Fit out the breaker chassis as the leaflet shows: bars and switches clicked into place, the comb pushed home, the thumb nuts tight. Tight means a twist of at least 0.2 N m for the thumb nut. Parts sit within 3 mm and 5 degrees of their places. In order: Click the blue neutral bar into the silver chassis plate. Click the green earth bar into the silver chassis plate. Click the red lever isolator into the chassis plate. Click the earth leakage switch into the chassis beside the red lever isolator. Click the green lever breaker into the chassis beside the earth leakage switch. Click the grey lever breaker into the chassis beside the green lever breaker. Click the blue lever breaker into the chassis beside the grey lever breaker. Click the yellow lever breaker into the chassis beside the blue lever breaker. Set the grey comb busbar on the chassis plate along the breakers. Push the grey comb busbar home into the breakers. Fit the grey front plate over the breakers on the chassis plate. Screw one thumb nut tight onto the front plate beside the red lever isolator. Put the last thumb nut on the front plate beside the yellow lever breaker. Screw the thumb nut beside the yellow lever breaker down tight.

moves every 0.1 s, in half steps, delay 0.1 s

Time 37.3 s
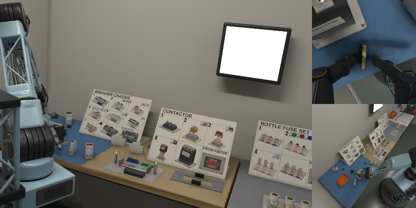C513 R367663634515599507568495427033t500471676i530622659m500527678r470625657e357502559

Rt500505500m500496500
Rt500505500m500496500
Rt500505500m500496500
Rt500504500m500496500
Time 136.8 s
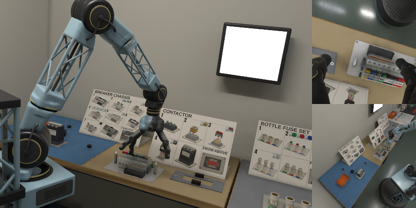C513 R506635581502600495401503514141t500417677i530624657m500581678r470625657e444491520

R545498502519514476500t500508500m500489500
R551502503521514477500t500507500m500489500
R555502505520516479500t500506500m500495500
R553502502518518480500t500507500m500495500
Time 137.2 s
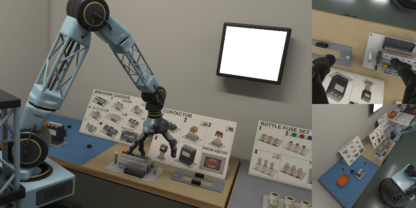C513 R516635582518598508404515525119t500425676i530624657m500568678r470625657e440490519

R549504503515516483500t500507499
R534504503517532492500t500499500i500499501m500493500r500499501
R518502501522562504500t500512501i500495504m500473499r500495505
R504500501528586512500t500499500i500501500m500499500r500501500
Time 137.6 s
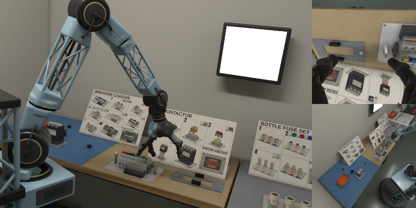C513 R525636583528595514413518546109t500430676i530624657m500562678r470624657e441490519

R498498501529596514500t500503499m500506500r500501499
R498498499529598514500m500514500
R500500500529598514500
R500500500529596514500r500503497
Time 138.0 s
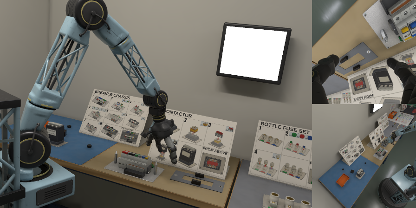C513 R525636583528595515462497592106t500433676i530625657m500563678r470622659e438490523

R500500500529596516500
R500500500529596516500
R500500500529596516500
R500500500529596514500
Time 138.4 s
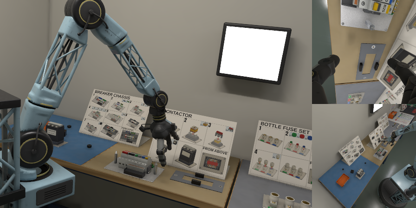C513 R525636583528595515531477592106t500434676i530625657m500563678r470622659e436490527

R500500500529598514500
R499500502529596514500
R500500500529596516500
R498500499529596516500
